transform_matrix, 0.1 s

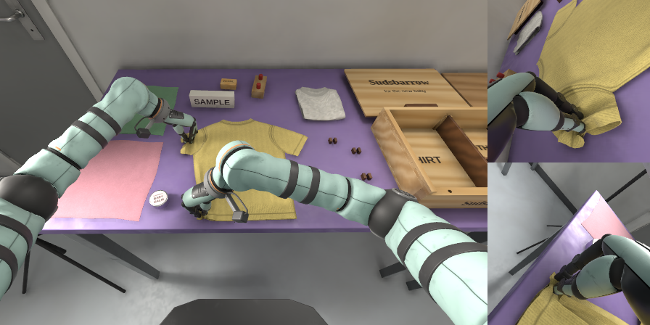R 370 103 14, 0 1 -100, 0 100 1, 0, tips 12 33 106, 18 44 106, 2 40 105. L 604 166 15, 0 0 -100, -35 94 0, 0, tips 13 -32 106, 18 -42 106, 6 -42 106. Base. Head 0 45. Camera 150 1 516, 59 0 -81, 0 -100 0
right matrix: -1.000 -0.003 0.002 0.370 -0.003 1.000 0.005 0.103 -0.002 0.005 -1.000 0.014; gripper: 0.000; thumb: 0.012 0.033 0.106; index: 0.018 0.044 0.106; middle: 0.002 0.040 0.105
left matrix: -0.937 -0.350 0.001 0.604 -0.350 0.937 0.003 0.166 -0.002 0.002 -1.000 0.015; gripper: 0.000; thumb: 0.013 -0.032 0.106; index: 0.018 -0.042 0.106; middle: 0.006 -0.042 0.106
base: 0.000 0.000 0.000
head: 0.000 0.786

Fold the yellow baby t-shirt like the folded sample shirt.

right matrix: -1.000 -0.002 0.000 0.371 -0.002 1.000 0.003 0.102 0.000 0.003 -1.000 0.010; thumb: 0.017 0.065 0.090; index: 0.015 0.023 0.096; middle: 0.004 0.032 0.100
left matrix: -0.937 -0.350 -0.001 0.605 -0.350 0.937 0.000 0.162 0.001 0.001 -1.000 0.012; thumb: 0.016 -0.067 0.090; index: 0.015 -0.021 0.095; middle: 0.004 -0.031 0.100
head: 0.001 0.785
